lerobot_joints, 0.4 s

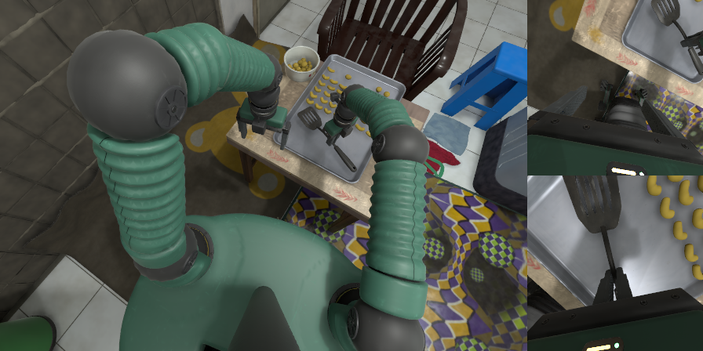R joints -6 74 11 57 -14 50 -33, 617 -81 632, 0 0 -100, 78 -62 0, 8. L joints -7 18 3 118 -1 44 11, 429 136 838, 0 0 -100, 0 -100 0, 110. Torso joints 511. Base. Camera 86 18 1475, 34 12 -93, 32 -95 0
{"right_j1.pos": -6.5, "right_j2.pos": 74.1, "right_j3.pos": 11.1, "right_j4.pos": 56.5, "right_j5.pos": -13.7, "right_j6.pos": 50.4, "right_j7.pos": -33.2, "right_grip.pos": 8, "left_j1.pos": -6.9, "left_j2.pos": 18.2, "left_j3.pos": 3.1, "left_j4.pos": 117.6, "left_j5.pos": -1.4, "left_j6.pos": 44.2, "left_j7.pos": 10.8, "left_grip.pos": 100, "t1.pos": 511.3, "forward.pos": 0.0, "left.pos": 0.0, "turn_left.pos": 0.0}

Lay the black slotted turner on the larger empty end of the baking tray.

{"right_j1.pos": -6.8, "right_j2.pos": 78.7, "right_j3.pos": 10.7, "right_j4.pos": 53.5, "right_j5.pos": -13.9, "right_j6.pos": 48.7, "right_j7.pos": -33.4, "right_grip.pos": 0, "left_j1.pos": -6.9, "left_j2.pos": 18.2, "left_j3.pos": 3.1, "left_j4.pos": 117.6, "left_j5.pos": -1.4, "left_j6.pos": 44.2, "left_j7.pos": 10.8, "left_grip.pos": 100, "t1.pos": 511.3, "forward.pos": 0.0, "left.pos": 0.0, "turn_left.pos": 0.0}
